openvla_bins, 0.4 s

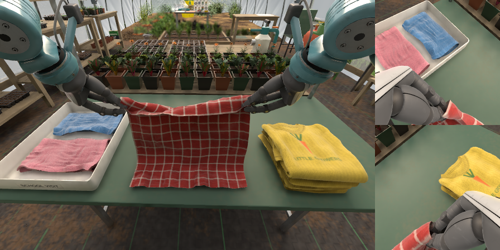R 153 -50 398, -70 31 64, 72 30 63, 0, tips 14 41 125, 21 48 125, 5 46 123. L -165 -49 397, 70 31 65, 72 -30 -63, 0, tips 11 -45 124, 22 -47 125, 2 -49 125. Base. Head 0 40. Camera 450, 0 -77 -64

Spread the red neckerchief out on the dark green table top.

127 121 170 123 130 126 1 128 128 128 128 128 128 128 128 128 127 121 170 121 124 129 0 128 128 128 128 128 128 128 128 128 128 128 128 128 128
